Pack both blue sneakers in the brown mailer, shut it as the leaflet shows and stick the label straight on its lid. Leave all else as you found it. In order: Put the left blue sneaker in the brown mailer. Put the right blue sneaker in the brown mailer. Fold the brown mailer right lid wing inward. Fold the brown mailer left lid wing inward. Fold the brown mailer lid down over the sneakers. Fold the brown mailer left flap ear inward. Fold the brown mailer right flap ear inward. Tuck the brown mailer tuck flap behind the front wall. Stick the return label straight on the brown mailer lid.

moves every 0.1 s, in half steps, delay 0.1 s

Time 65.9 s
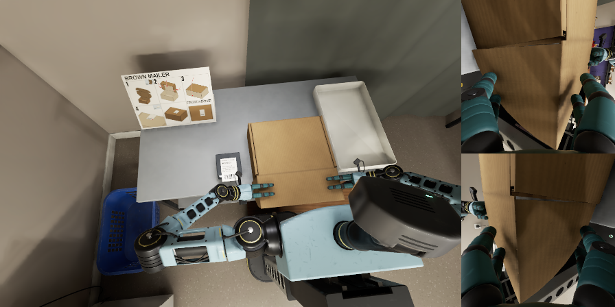C569 R607735307417555499554582518112t519434631i519566631m481565631r481440634e695658263 L527735298582555517557418495112t518566631i519434631m481434631r481560633e441662241

R494508499r500498499 L506508501r500503499
R492518499r500496498 L508516501r500505498
R494524499r500495498 L506524501r500505498
R498524501r500496498 L503524500r500504499
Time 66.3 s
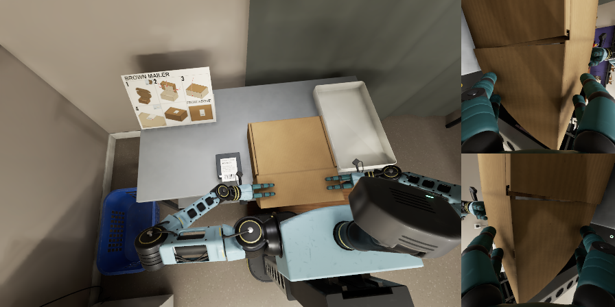C569 R607737307417555499554582518112t519434631i519566631m481565631r481436632e695659264 L528736298582555517557418494112t518566631i519434631m481434631r481564632e441662242

R500518500 L500518500r500502500
hold
Rt500504502r500505502 Lr500496502
Rr500507503 Lt500496502r500494503
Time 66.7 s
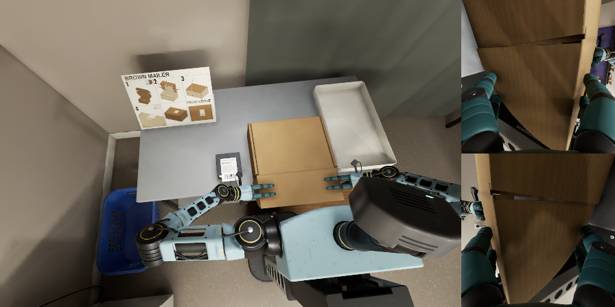C569 R607739307416555499553583518112t519430629i519566631m481565631r481428628e695660267 L528739298582555517556417494112t519569629i519434631m481434631r481572629e441663244

Rt499506503r500508504 Lt500495502r500492503
Rt499507503r500510504 Lt500494503r500491504
R506498501r500511504 L497498500t500493503r500490504
R512492503t500508503r500511504 L490492500t500493503r500489504
R519488505t500508503r500512505e500494477 L483488501t500493503r500489504
R523484507t500507502e499494473 L478484502t500494502r500489504
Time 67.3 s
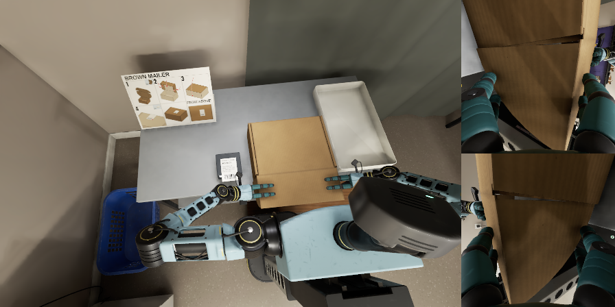C569 R607738307416555498553583517112t518432631i519566631m481565631r481431629e695660266 L527738298582555517556417494112t519568631i519434631m481434631r481569630e441663243

R518482501t500506502r500510504e499492473 L485482497
R509480493e501492472 L493480491
R502480483t500499500 L502480483t500502499
R498480478t500495498r500502500 L505480481t500504499r500502499
